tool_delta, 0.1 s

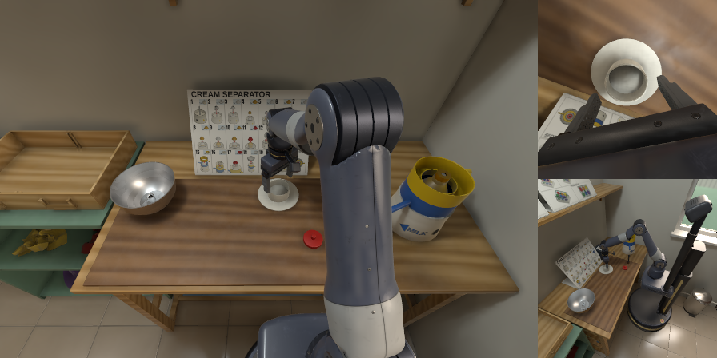R 32 593 527, -1 100 0, -74 0 -67, 91. Base. Head 0 48. Camera 680, 0 74 67, 100 0 0

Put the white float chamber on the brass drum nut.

R500498518 E500500
